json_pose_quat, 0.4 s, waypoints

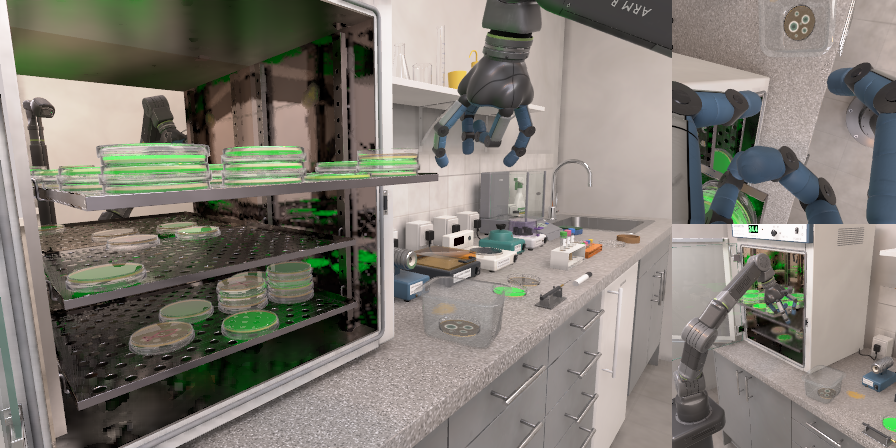R 399 -215 370, 36 -23 -90, -73 53 -43, 0, tips 0 -34 142, 55 0 147, 0 -21 94, -54 0 147. Camera 86 379 366, 73 -67 -15, -68 -73 -3
{"arm": {"position": [0.399, -0.215, 0.370], "rotation": [0.111, -0.448, 0.866, -0.192], "gripper": 0.000, "thumb": [0.000, -0.034, 0.142], "index": [0.055, 0.000, 0.147], "middle": [0.000, -0.021, 0.094], "ring": [-0.054, 0.000, 0.147]}}

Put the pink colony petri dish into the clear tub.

{"arm": {"position": [0.417, -0.109, 0.432], "rotation": [0.100, -0.450, 0.868, -0.185], "thumb": [0.000, -0.034, 0.141], "ring": [-0.055, 0.000, 0.147]}}
